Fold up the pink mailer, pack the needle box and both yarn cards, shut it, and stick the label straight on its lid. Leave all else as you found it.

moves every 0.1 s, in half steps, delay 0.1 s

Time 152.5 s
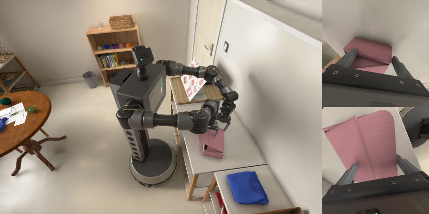C547 R574757412502600499404502527110e539664368 L602771433474592471593516468099e587682499

R533510491494502477500
R533512493494502475494
R533514493494502475500 L498510502
R535518491493502473484
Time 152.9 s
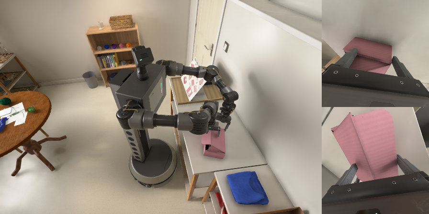C547 R579759410515599495405516526110e539664367 L602771433475592471594516468100e587682499

R533520491494500477500
R531526493496500482490
R527530493497502486489
R513536495499500494500
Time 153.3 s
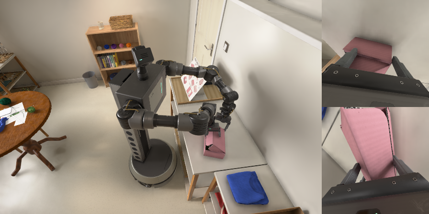C547 R586762408532594491409533525088e539667367 L602771433475592471594515469100e587682499

R502530498501500506500
R496520502504500517500e501504508
R492514501507502527500
R488514503511500533500
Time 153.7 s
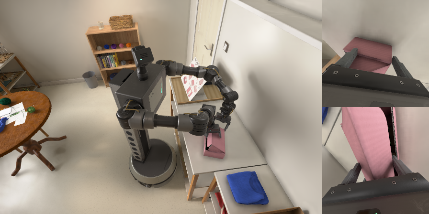C547 R587765408534594490410535525088e539669368 L602771433475592471594515468099e587682499

R488516503512500539500
R488512503512500537511
R483490504
R477462506503502508500
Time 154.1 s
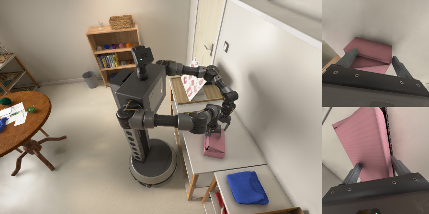C547 R585765408515599495405516526085e540669370 L602771433475592471594515468099e587682499

R481432506
R490418503
R496444502
R500480500
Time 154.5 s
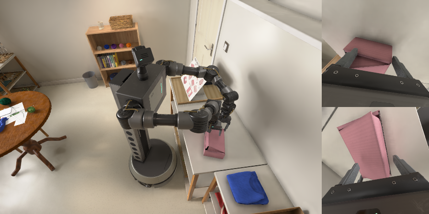C547 R582753409512599496405513527098e539661368 L602771433475592471593516468099e587682499

hold
hold
hold
R540512486500494500482
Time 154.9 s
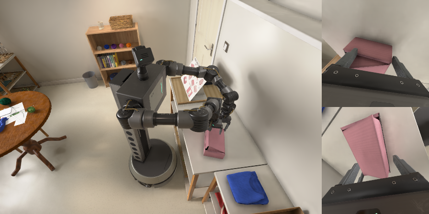C547 R582751409512599496405512527098e539659367 L602771433474592471593516468099e587682499

R573522475500490498500
R558528480502492498500
R519528494
R494530501500498500500
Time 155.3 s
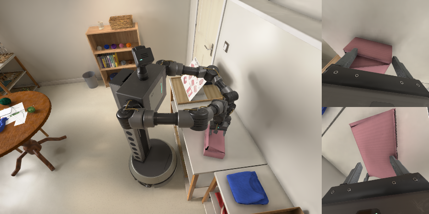C547 R591754406512599497403512523080e540663371 L602771433474592471593516468099e587682499

R488534503e502514500
R490538503
R492538501
R496536502
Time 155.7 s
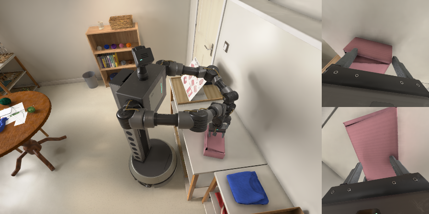C547 R589761406512599497403512522080e540666371 L602771433474592471593516468099e587682499

R498534500
R500528500
R500520500
R500512500
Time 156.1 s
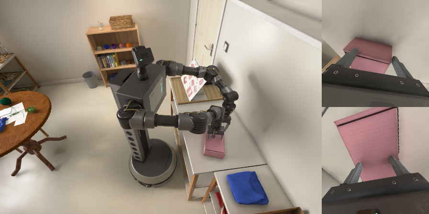C547 R589767407512599497403512522080e540671372 L602771433474592471593516468099e587682499

R500502500
R500474500
R502450498
R502458498
